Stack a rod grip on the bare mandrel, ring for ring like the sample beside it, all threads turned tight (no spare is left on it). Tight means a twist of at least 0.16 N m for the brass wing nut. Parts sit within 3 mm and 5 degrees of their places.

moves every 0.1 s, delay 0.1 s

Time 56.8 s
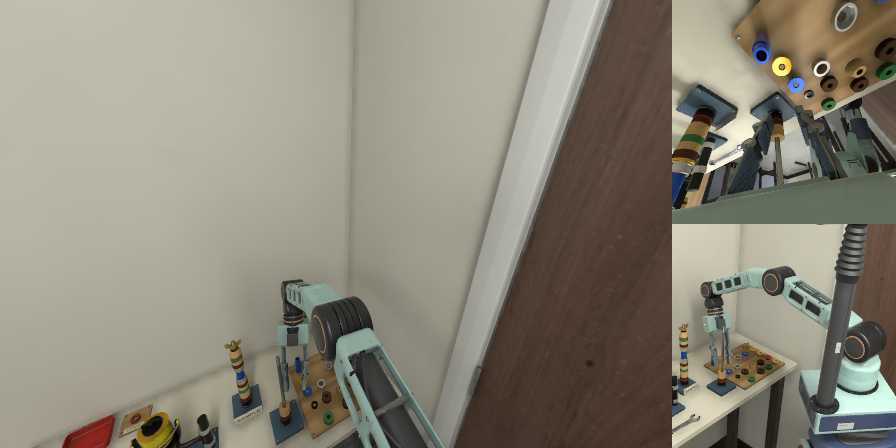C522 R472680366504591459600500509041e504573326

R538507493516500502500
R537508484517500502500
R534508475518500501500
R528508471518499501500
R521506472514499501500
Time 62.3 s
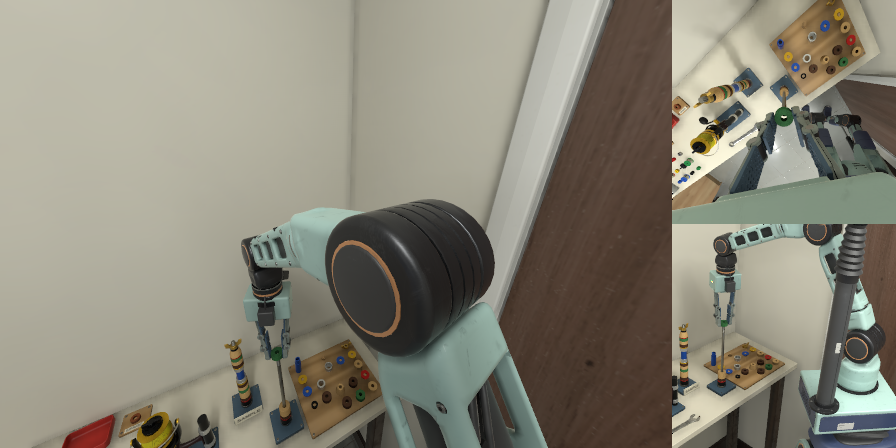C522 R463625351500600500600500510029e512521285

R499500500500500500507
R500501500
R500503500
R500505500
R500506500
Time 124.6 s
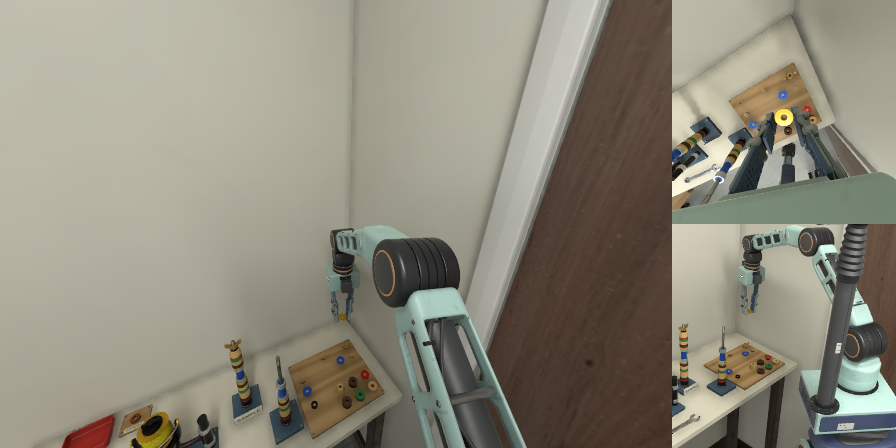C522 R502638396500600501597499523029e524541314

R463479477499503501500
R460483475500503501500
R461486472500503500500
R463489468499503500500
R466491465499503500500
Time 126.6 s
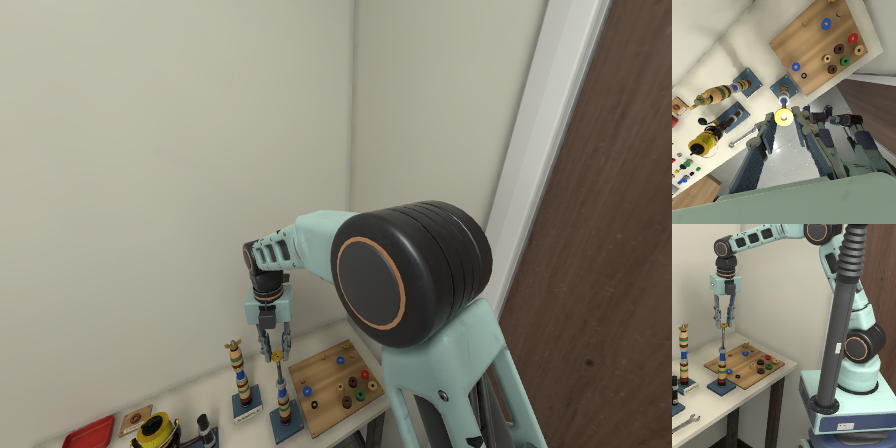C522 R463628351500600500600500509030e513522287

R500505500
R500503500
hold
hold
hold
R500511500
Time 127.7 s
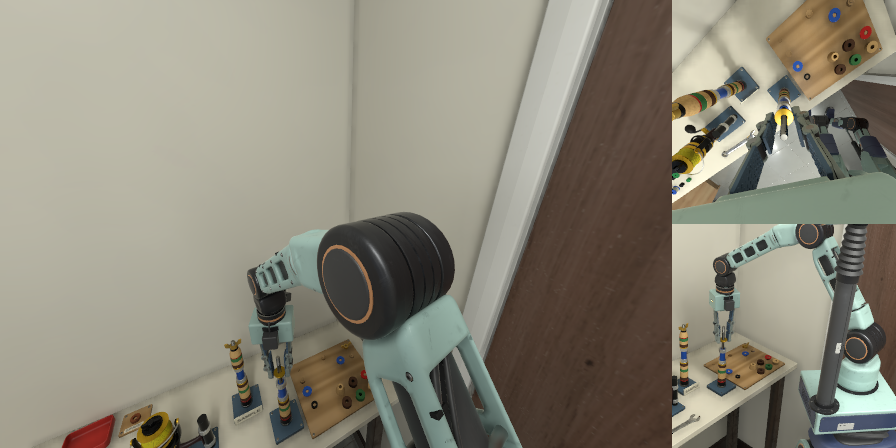C522 R463646351500600499600500509030e509527293

R500517500
R500507500501500500511
R500501500
hold
hold
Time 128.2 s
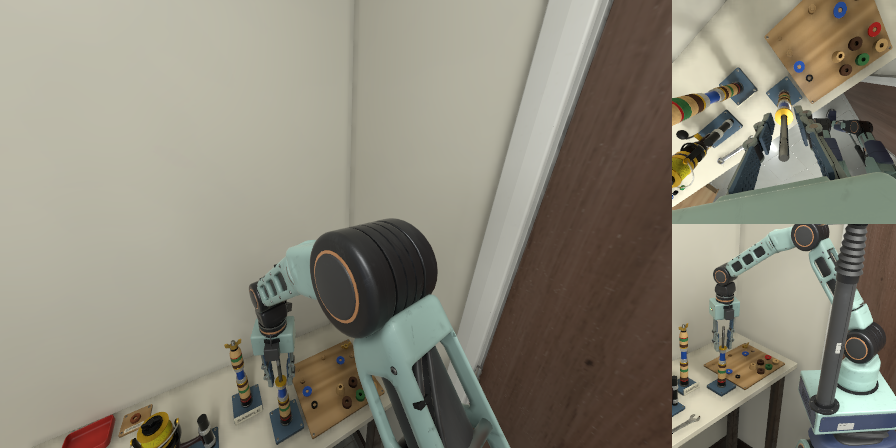C522 R463651351500600500600500509041e508529295

hold
hold
R499499512
R498498523
R502501526499502500500
R507504523500504500500
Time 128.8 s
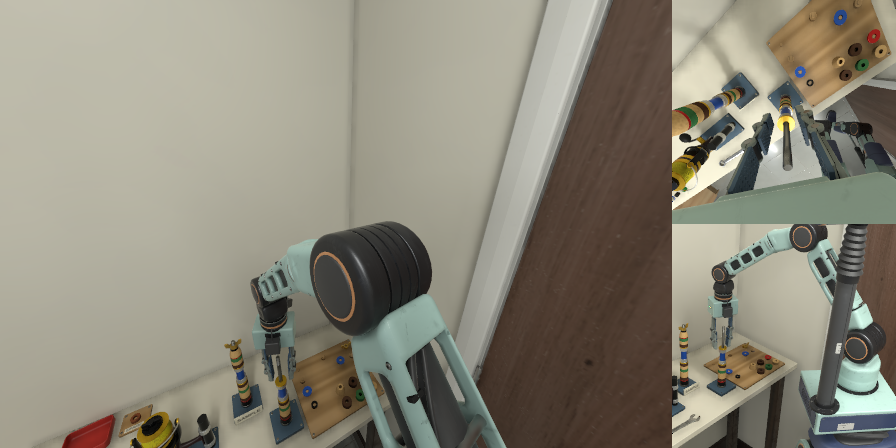C522 R463650357500600500600500509041e507532299

R517512514500508500500
R527520505500512500500
R535526500500514500500
R537527499501514500500
R538528499501512500500
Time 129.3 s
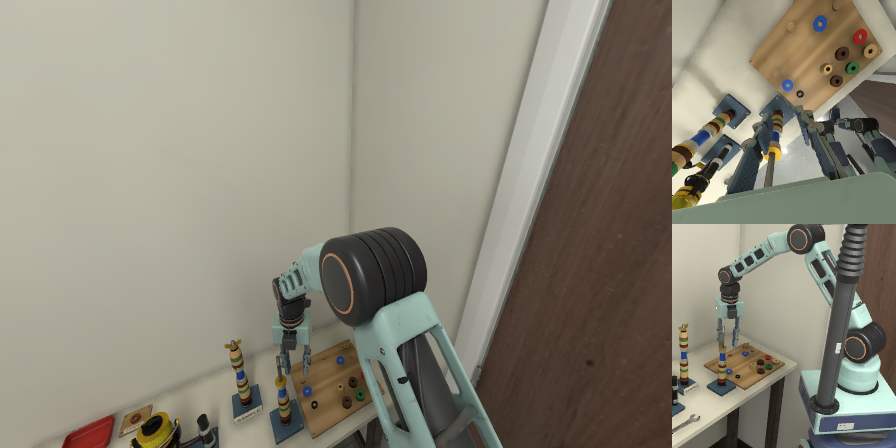C522 R474659362500600499600500492041e509534303

R539529499500510500500
R538529499500507500500
R538529499500505500500
R538529499500503500500
R537527500500502500500
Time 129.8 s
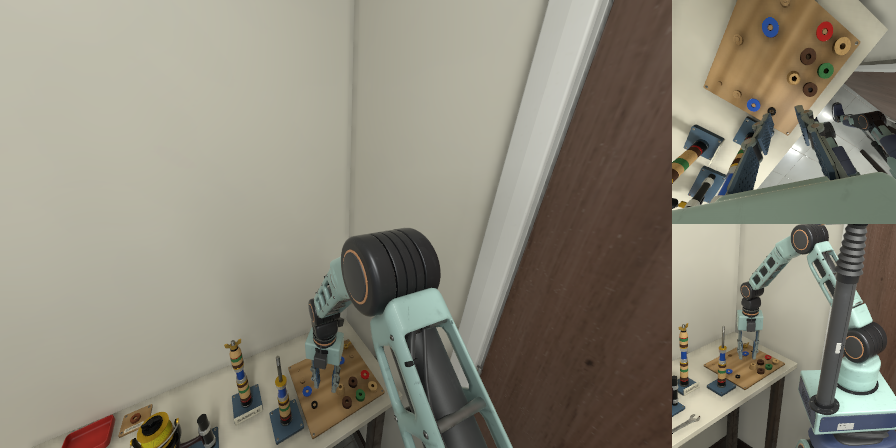C522 R497676361500600500597500474041e517538310

R531522500
R522516499
R512509499
hold
hold
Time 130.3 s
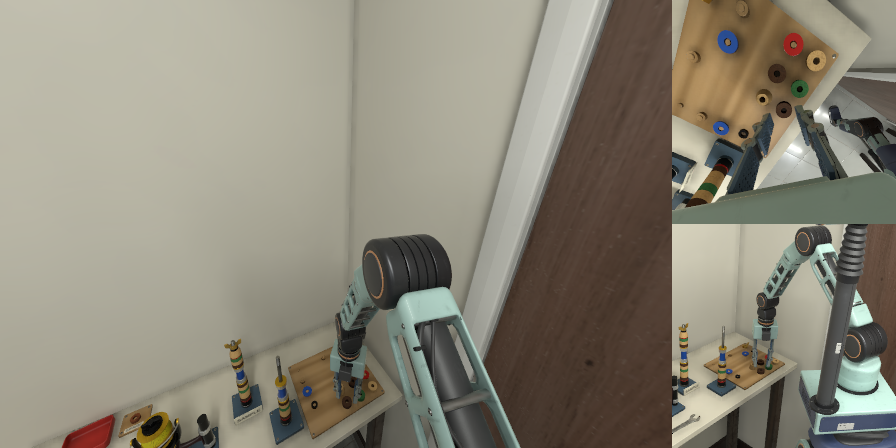C522 R509685361500600500596500473041e522541314

hold
hold
hold
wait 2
R500507500
R500514500
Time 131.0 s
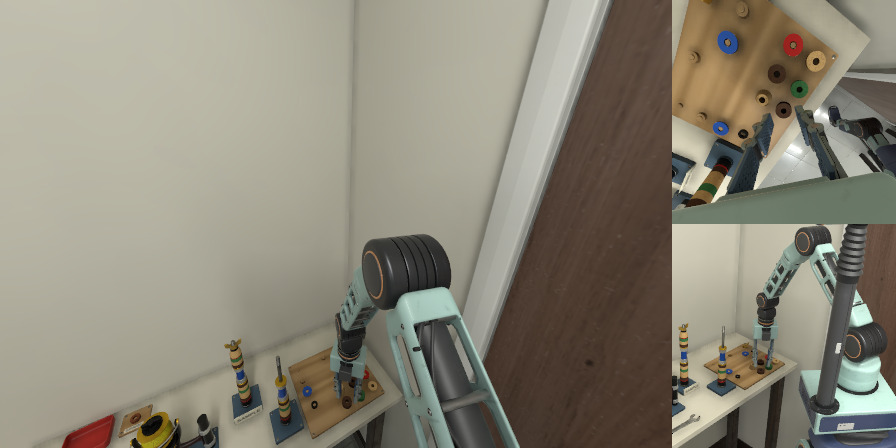C522 R509686361500600500596500473041e522542315

R499517500
R499516501
R500511500
R500505500
hold
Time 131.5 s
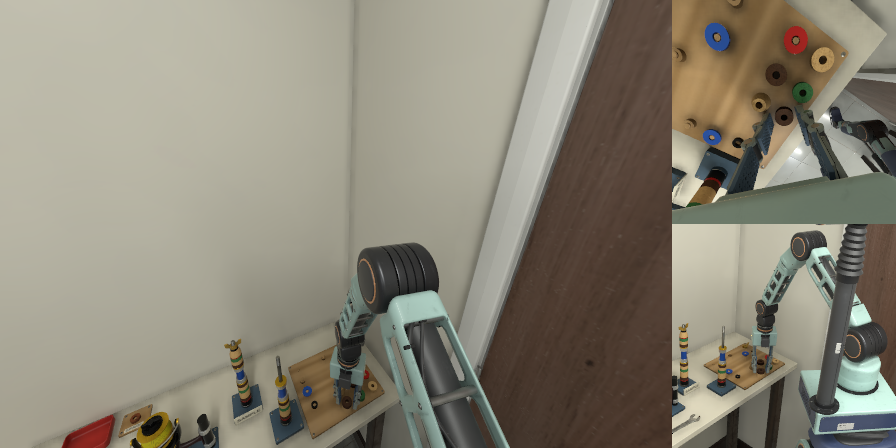C522 R509693361500600500596500473041e521546318

hold
R500500500500500500483
hold
hold
hold
hold
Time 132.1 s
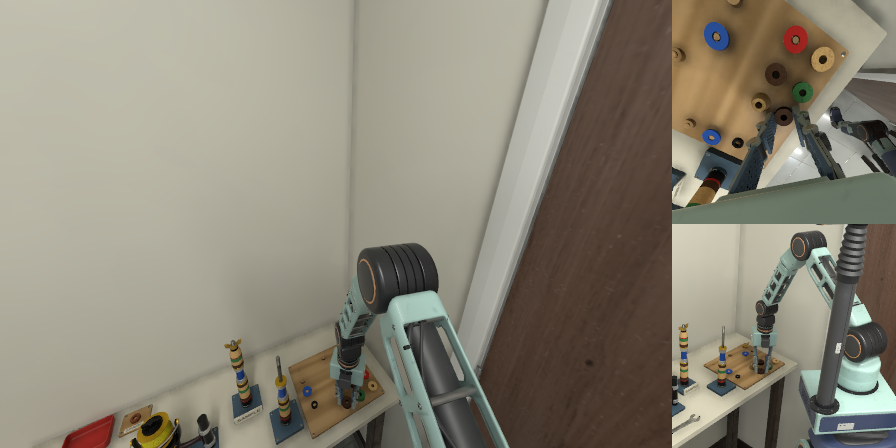C522 R509693361500600500596500473030e521546318

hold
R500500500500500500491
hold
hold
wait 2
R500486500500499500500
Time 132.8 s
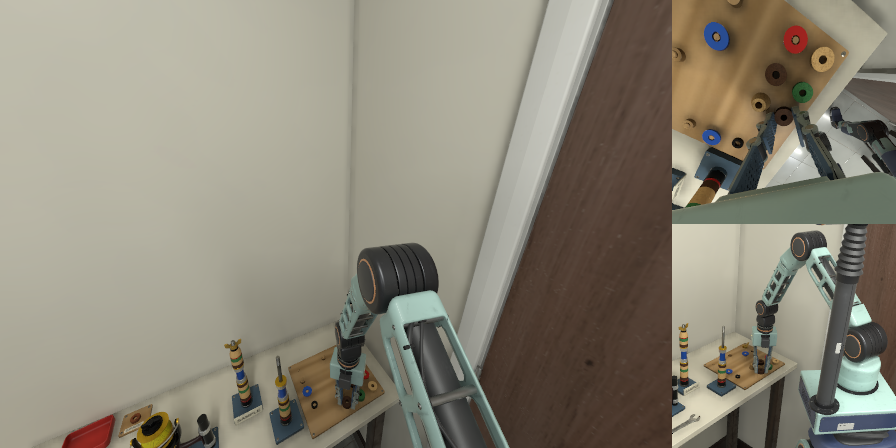C522 R509693361500600500596500473029e521546318

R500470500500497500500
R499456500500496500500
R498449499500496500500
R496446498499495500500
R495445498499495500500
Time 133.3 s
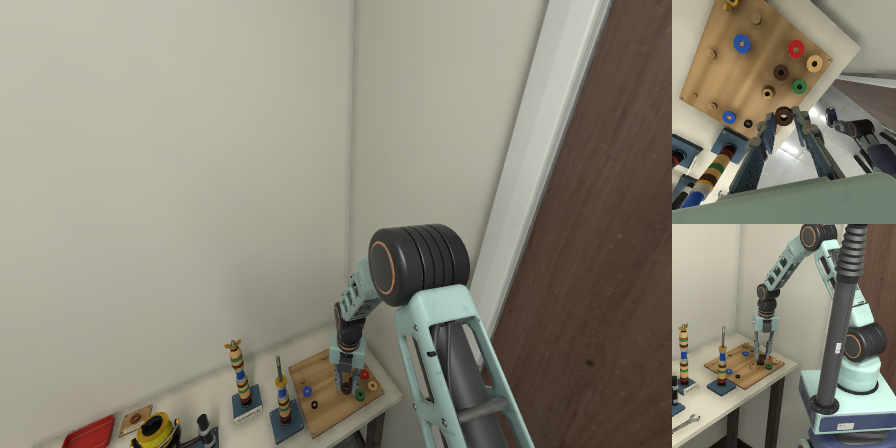C522 R508669361500600501598501480030e524532306

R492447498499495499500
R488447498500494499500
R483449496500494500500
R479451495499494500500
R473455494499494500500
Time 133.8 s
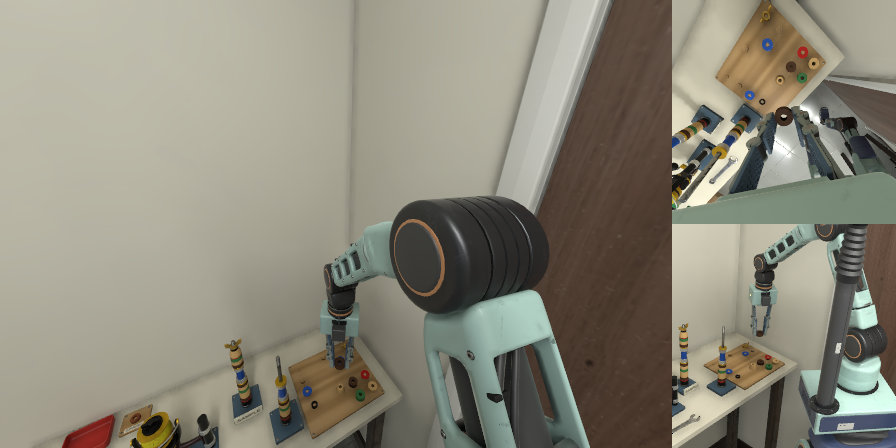C522 R500641359500600500600500491029e526521290

R466460493499494500500
R459468491500494500500
R453476490500493500500
R449486489500493500500
R449494489500494500500
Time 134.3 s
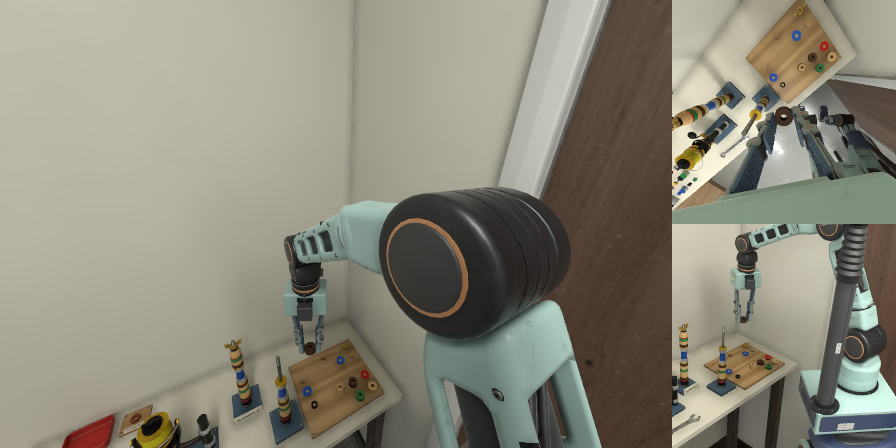C522 R477625354500600500600500503029e520519285

R457499490500495500500
R467501492500496501500
R482501496
R494500499
hold
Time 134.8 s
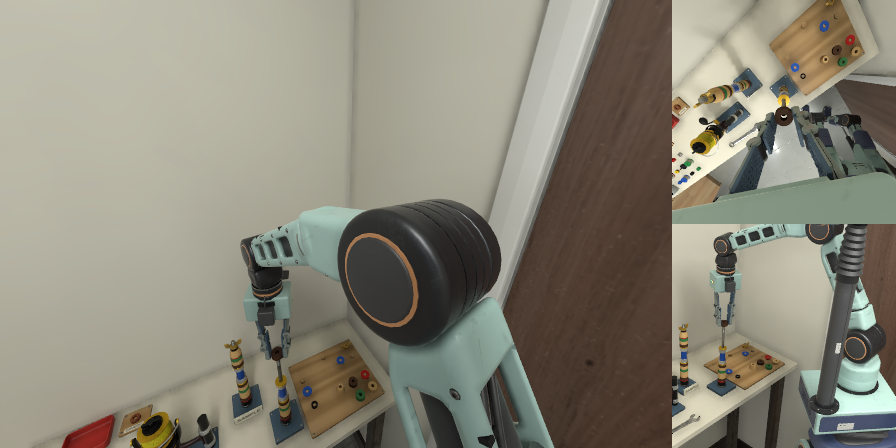C522 R463624351500600500600500509029e514521287

hold
R500501500500500500507
R500502500
R500504500
R500505500
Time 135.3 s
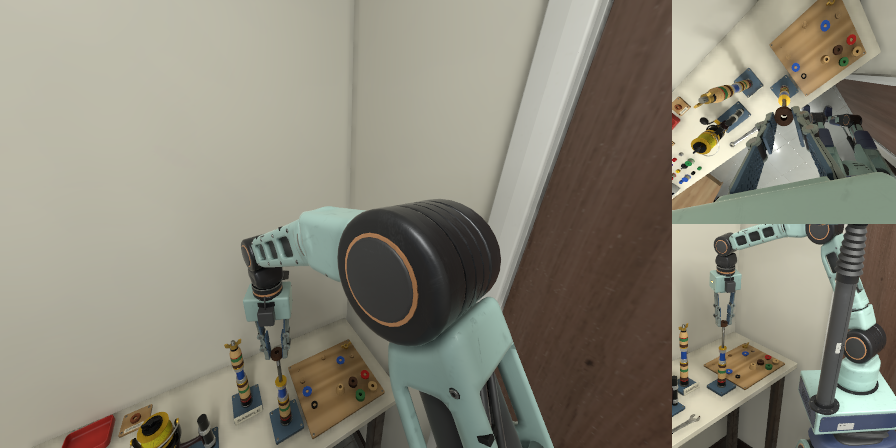C522 R463625351500600500600500509030e514522287

R500505500
R500505500
hold
hold
R500500500
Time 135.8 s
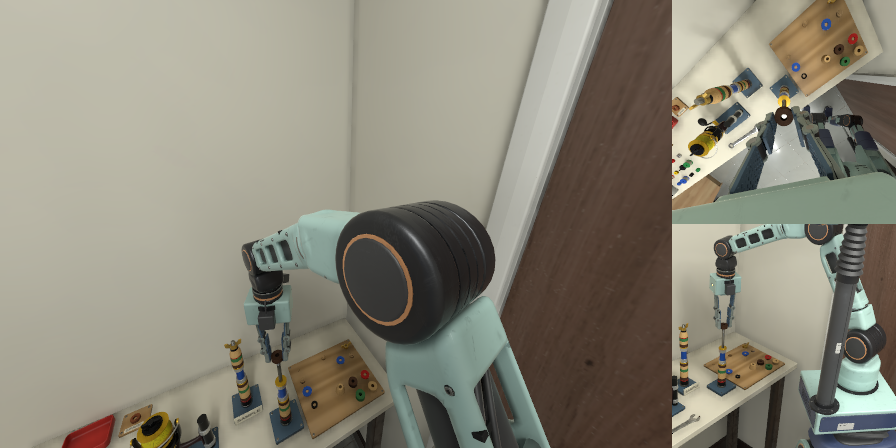C522 R463627351500600500600500509030e514522288

hold
R500502500
R500510500
R500521500
R500532501
R500537501
R500534500
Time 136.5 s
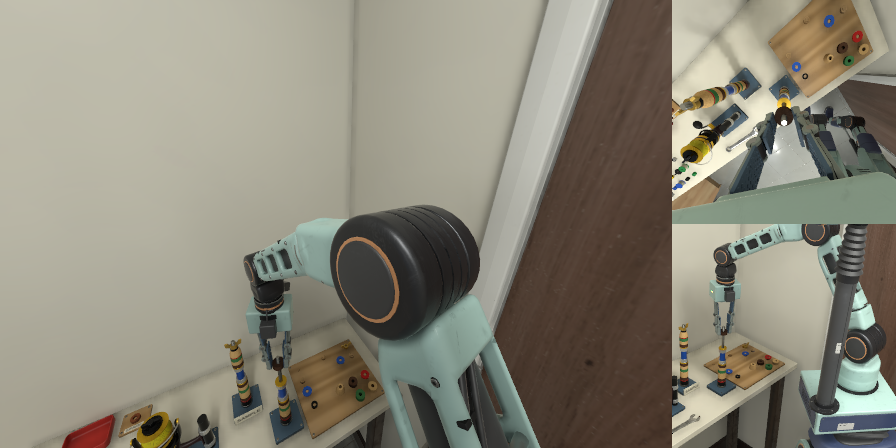C522 R463638351500600500600500509030e511525292

R500527500
R500516500
R500506500500500500511
R500501500
hold
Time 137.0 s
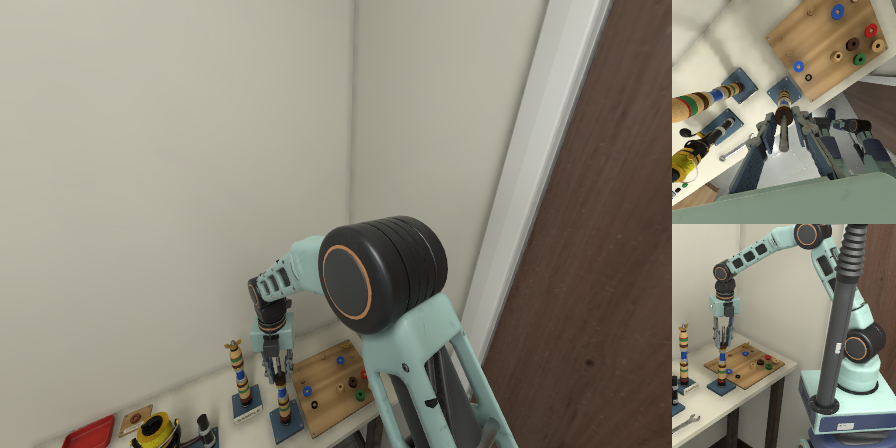C522 R463648351500600500600500509036e510528295

hold
hold
hold
R498499513
R499498526
R506502529500499500500
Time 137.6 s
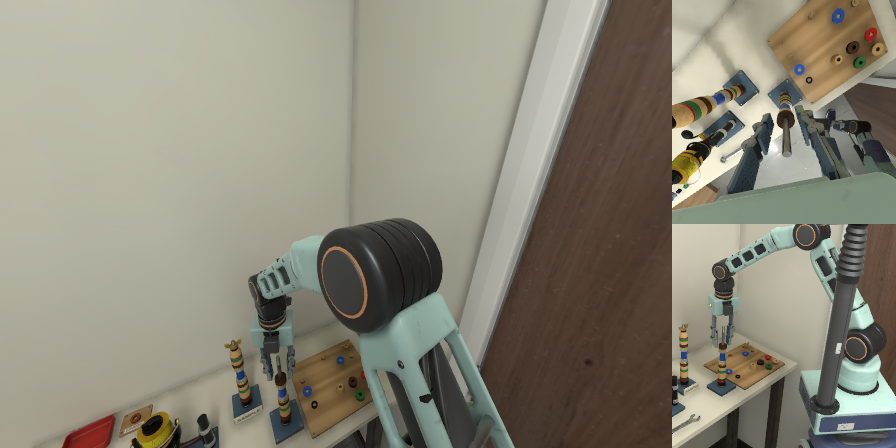C522 R463647356500600500600500509041e509530298

R515507524
R528514516500498500500
R538521510500497500500
R544525508500497500500
R546526507501497500497
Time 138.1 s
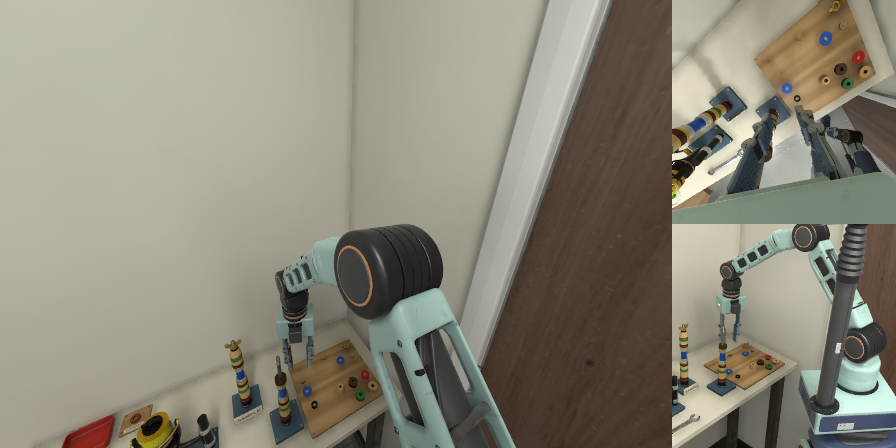C522 R479656365500600499599500513041e515533305

R546525507501496500500
R546524507500494500500
R546525508500493500500
R545525507500493500500
R545525506500492499500
